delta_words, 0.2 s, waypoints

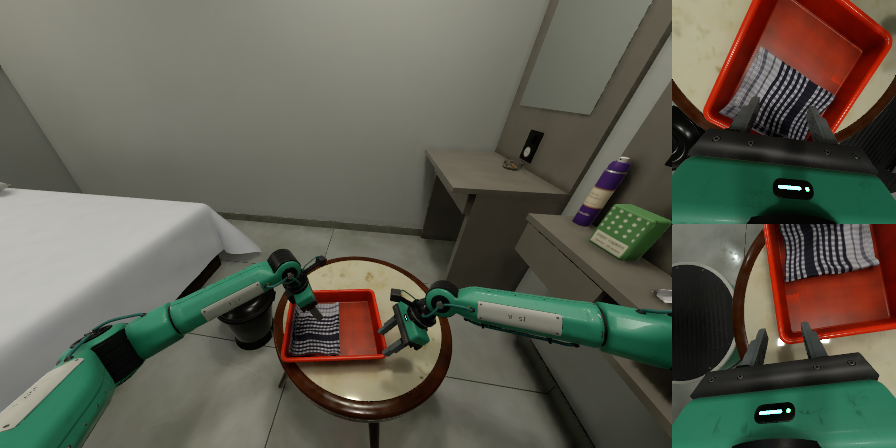R 137 604 358, -57 82 -2, -4 0 100, 50. L -66 594 465, 33 94 13, 37 0 -93, 70. Base. Head 0 32. Camera 1183, 0 53 85, 100 0 0

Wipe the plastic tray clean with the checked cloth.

R left 22 down 15 near 3 tipaway 0 L down 25 away 1 B500500500
